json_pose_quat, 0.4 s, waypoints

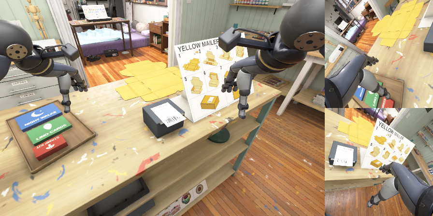R 474 -187 191, 0 0 -100, 100 0 0, 96, tips 15 -12 123, 21 106 124, 4 106 125, -13 107 122, -28 104 102. L 544 276 150, 0 0 -100, -100 0 0, 96, tips 15 12 123, 21 -106 124, 4 -106 125, -13 -107 122, -28 -104 102. Base. Head 0 37. Camera 137 0 418, 80 0 -60, 0 -100 0
{"right": {"position": [0.474, -0.187, 0.191], "rotation": [0.000, -0.708, -0.707, 0.000], "gripper": 0.096, "thumb": [0.015, -0.012, 0.123], "index": [0.021, 0.106, 0.124], "middle": [0.004, 0.106, 0.125], "ring": [-0.013, 0.107, 0.122], "little": [-0.028, 0.104, 0.102]}, "left": {"position": [0.544, 0.276, 0.150], "rotation": [0.000, 0.708, -0.707, 0.000], "gripper": 0.096, "thumb": [0.015, 0.012, 0.123], "index": [0.021, -0.106, 0.124], "middle": [0.004, -0.106, 0.125], "ring": [-0.013, -0.107, 0.122], "little": [-0.028, -0.104, 0.102]}, "base": [0.000, 0.000, 0.000], "head": [0.003, 0.647]}

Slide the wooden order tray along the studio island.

{"left": {"position": [0.539, 0.303, 0.153], "rotation": [0.001, 0.744, -0.669, 0.000]}}
